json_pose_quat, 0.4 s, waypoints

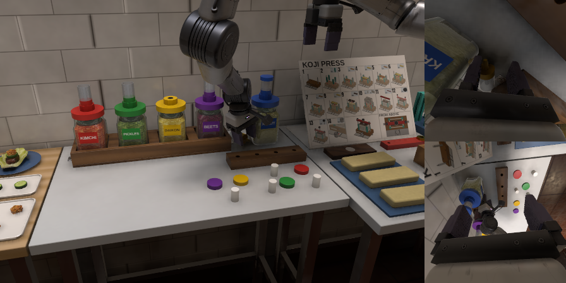R 160 -60 350, -1 1 -100, -98 17 1, 94. L 280 101 41, 6 -23 -97, -15 96 -24, 46. Base. Camera -560 677 515, 79 -43 -44, -47 -88 0
{"right": {"position": [0.160, -0.060, 0.350], "rotation": [0.000, 0.643, -0.766, -0.004], "gripper": 0.094}, "left": {"position": [0.280, 0.101, 0.041], "rotation": [0.020, -0.079, 0.990, -0.118], "gripper": 0.046}, "base": [0.000, 0.000, 0.000]}

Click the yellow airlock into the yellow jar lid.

{"left": {"position": [0.280, 0.096, 0.023]}}
